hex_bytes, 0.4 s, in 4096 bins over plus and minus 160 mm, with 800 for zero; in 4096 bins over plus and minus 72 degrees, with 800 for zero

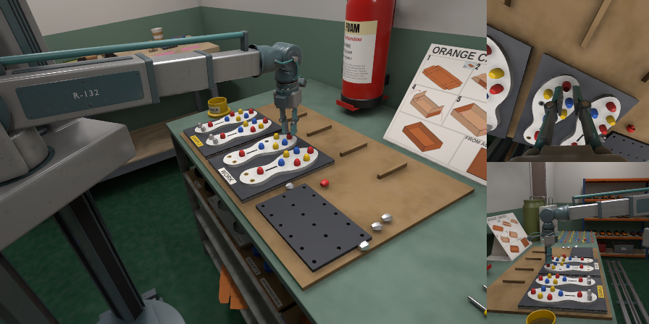R 90 454 872, 1 100 2, 83 1 -56, 17. Base. Camera 525, -7 54 84, 99 12 0

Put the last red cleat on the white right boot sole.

6AC96D7458689887F0AAA800800800
